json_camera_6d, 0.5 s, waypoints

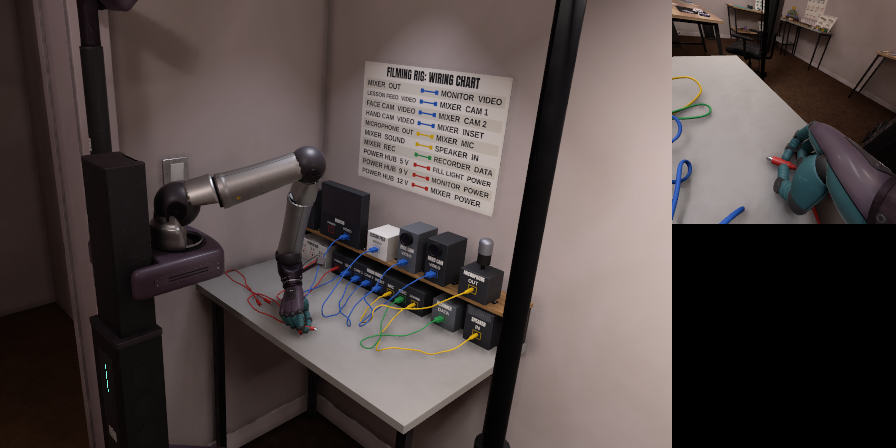R -81 315 1645, 35 90 24, -20 32 -93, 0, tips 18 37 106, 19 56 108, 6 45 63, -10 42 56, -21 39 52. Base. Camera 858, 5 -94 -34
{"arm": {"position": [-0.081, 0.315, 1.645], "rotation": [0.913, -0.281, -0.297, -0.202, 0.320, -0.926], "gripper": 0.000, "thumb": [0.018, 0.037, 0.106], "index": [0.019, 0.056, 0.108], "middle": [0.006, 0.045, 0.063], "ring": [-0.010, 0.042, 0.056], "little": [-0.021, 0.039, 0.052]}, "base": [0.000, 0.000, 0.000]}

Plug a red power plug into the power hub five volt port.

{"arm": {"position": [-0.082, 0.299, 1.642], "rotation": [0.914, -0.277, -0.297, -0.203, 0.323, -0.924], "gripper": 0.000, "thumb": [0.022, 0.062, 0.086], "index": [0.024, 0.034, 0.090], "middle": [0.006, 0.045, 0.063], "ring": [-0.010, 0.043, 0.056], "little": [-0.020, 0.038, 0.054]}, "base": [0.000, 0.000, 0.000]}
